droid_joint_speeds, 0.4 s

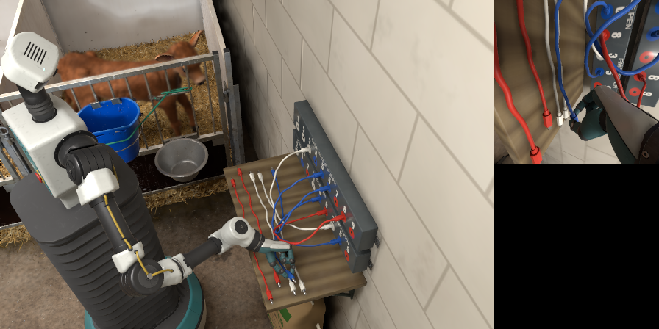R joints -21 51 97 -11 -56 24, 343 -614 53, -14 -74 -66, 99 -14 -5, 2, tips 15 36 123, 16 60 124, 7 46 62, -10 43 55, -22 42 51. Torso joints 427. Base. Camera -161 -1123 1350, 40 54 -74, 76 -64 -5

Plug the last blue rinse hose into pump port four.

[-0.10, -0.29, 0.72, -0.29, -0.54, -0.62, 1.00, 0.003, 0.022, -0.012, 0.006, -0.021, -0.014, 0.000, 0.000, 0.000, 0.000, 0.000, 0.000, 0.000, 0.000, 0.000, 0.000, 0.000, 0.000, 0.000]
